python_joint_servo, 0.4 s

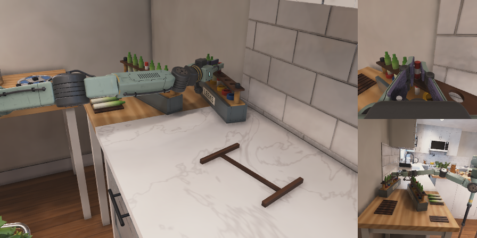R joints 42 105 -108 56 -137 -16 -111, 1091 -68 171, 90 43 -1, 43 -90 0, 14. Torso joints 612. Base. Camera 447 -1090 512, 38 82 -44, 91 -42 1
arm.servo_j([0.728, 1.832, -1.891, 0.978, -2.397, -0.279, -1.930])
arm.gripper.move(0.014)
torso.move(0.612)
base.move(0.000, 0.000, 0.000)

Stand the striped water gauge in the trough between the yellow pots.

arm.servo_j([0.733, 1.803, -1.874, 0.983, -2.401, -0.274, -1.960])
arm.gripper.move(0.008)
